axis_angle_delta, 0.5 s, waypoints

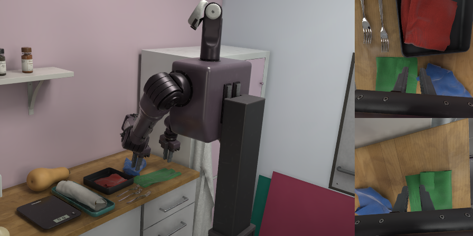R 461 -282 951, 18 -10 -98, -98 10 -19, 22. L 489 -80 957, 15 8 -99, 98 -11 14, 22. Base. Camera -739 1156 1708, 60 -75 -27, -77 -64 6

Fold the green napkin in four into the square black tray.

right position: -0.9 0.4 2.2; rotation: 0.31 -0.20 -0.93 9.1; gripper: 2.5
left position: -1.3 1.0 4.4; rotation: -0.83 -0.43 0.34 8.0; gripper: 2.7
base: 0.0 0.0 0.0
